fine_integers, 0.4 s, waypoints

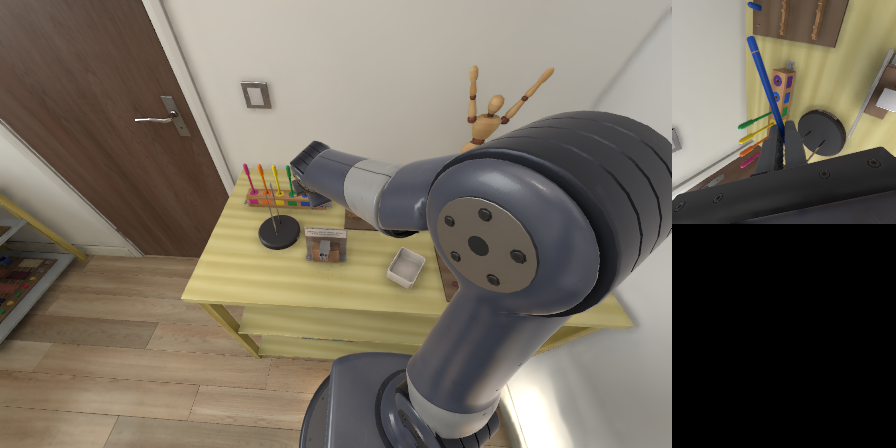R 505 256 216, 60 16 -78, -68 -41 -61, 6. Base. Head 4 50. Camera 17 159 662, 64 4 -76, 7 -100 0
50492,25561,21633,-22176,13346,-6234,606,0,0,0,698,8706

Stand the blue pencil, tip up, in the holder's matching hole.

54383,27173,21241,-19801,13846,-641,26,4,11,1,699,8681
